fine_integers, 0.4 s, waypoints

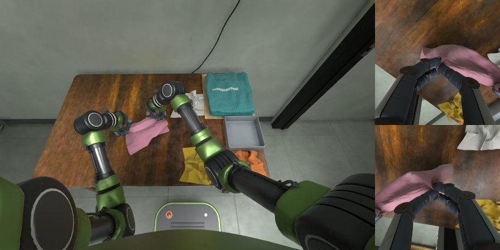R 563 152 192, 12 12 -98, 19 -98 -10, 0, tips 0 -9 145, 12 3 147, -12 3 147. L 487 298 193, 17 3 -98, 69 -72 9, 0, tips 0 9 146, 12 -4 147, -12 -4 148. Base. Head 0 60. Camera 100 2 919, 50 0 -87, 0 -100 0
56271,15237,19209,-30092,-2866,-2073,0,0,-920,14525,1151,346,14694,-1151,326,14667,48724,29766,19300,28728,11588,2656,0,0,855,14586,1151,-385,14722,-1152,-409,14761,0,0,0,-6,10492

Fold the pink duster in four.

60125,17202,15360,-30051,-3313,-2123,0,0,227,14031,1151,-564,14299,-1152,-524,14288,52512,31726,15475,28927,11096,2608,0,0,-393,14090,1151,702,14248,-1152,712,14310,-3,6,0,20,10492
